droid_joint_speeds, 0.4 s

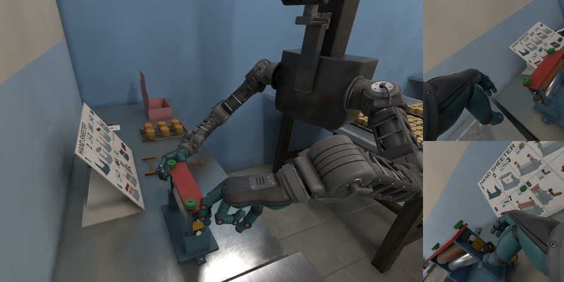R joints 24 34 -38 97 22 -16 101, 648 -87 100, 37 90 -20, 93 -38 2, 49, tips 15 15 124, 24 79 125, 6 79 125, -10 40 65. L joints 64 38 -34 70 79 -63 -27, 732 269 246, 27 -22 -94, -73 60 -35, 50, tips 15 -14 124, 24 -79 125, 6 -80 125, -10 -41 65. Torso joints 332. Base. Camera 949 498 588, -54 -69 -48, -80 61 3

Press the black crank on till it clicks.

[0.51, 0.61, -0.34, 0.42, 0.28, -0.45, -0.15, 0.48, 0.000, 0.000, 0.000, 0.000, 0.000, 0.000, 0.000, 0.000, 0.000, 0.000, -0.002, 0.003, 0.00, 0.00, 0.00, 0.00, 0.00, -0.01, 0.00, 0.48, 0.000, 0.000, 0.000, 0.000, 0.000, 0.000, 0.000, 0.000, 0.000, 0.000, 0.000, 0.000, -0.002, 0.000, 0.000, 0.000]
